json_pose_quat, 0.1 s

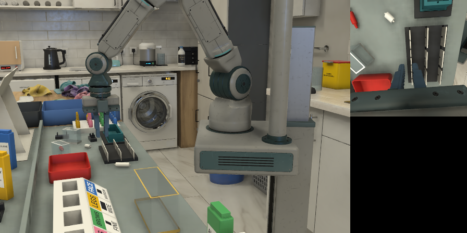R 471 144 77, 1 0 -100, -90 -44 -1, 16. Base. Camera 110 1258 381, 11 -97 -21, -99 -11 -1
{"arm": {"position": [0.471, 0.144, 0.077], "rotation": [0.002, -0.847, 0.531, -0.006], "gripper": 0.016}, "base": [0.000, 0.000, 0.000]}

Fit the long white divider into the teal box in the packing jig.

{"arm": {"position": [0.470, 0.144, 0.075], "rotation": [0.002, -0.846, 0.532, -0.006]}}
